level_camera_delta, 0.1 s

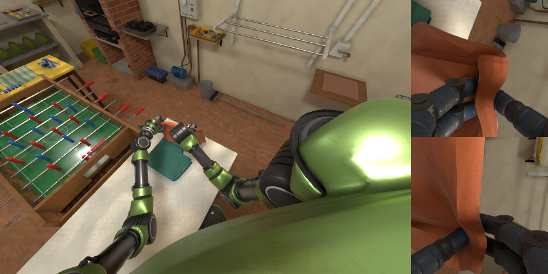R -64 666 486, 18 50 85, 3 -87 50, 3, tips 0 -17 142, 12 4 146, -12 2 147. L -261 677 521, 15 70 70, 8 -71 70, 4, tips 0 17 144, 12 -4 147, -12 -3 146. Base. Head -26 57. Camera 968, 1 84 54, 100 -1 0

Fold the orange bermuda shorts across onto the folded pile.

R497499502500503501497t500526487i500477486m500475484 L498499506500502501496t500469483i500525485m500523487 B500500500
